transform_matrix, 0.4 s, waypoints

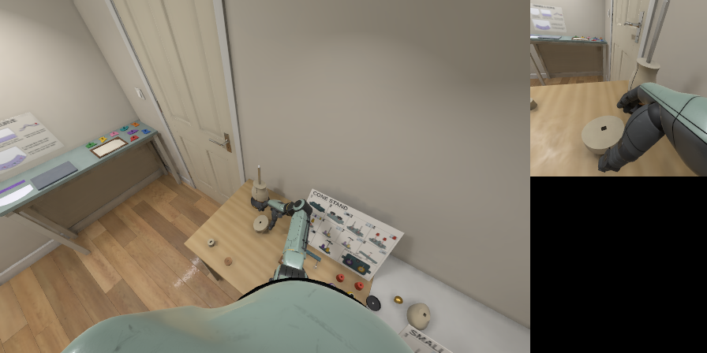R 553 274 87, -38 30 -88, 63 78 0, 105, tips 19 -6 149, 31 118 150, 8 118 150, -14 48 80. Base. Head 28 48. Camera 100 37 991, 59 32 -74, 47 -88 0
matrix: -0.681 0.628 -0.377 0.553 0.552 0.778 0.300 0.274 0.482 -0.004 -0.876 0.087; gripper: 0.105; thumb: 0.019 -0.006 0.149; index: 0.031 0.118 0.150; middle: 0.008 0.118 0.150; ring: -0.014 0.048 0.080
base: 0.000 0.000 0.000
head: 0.492 0.834

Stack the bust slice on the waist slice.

matrix: -0.708 0.582 -0.400 0.532 0.507 0.813 0.286 0.290 0.492 0.000 -0.871 0.038
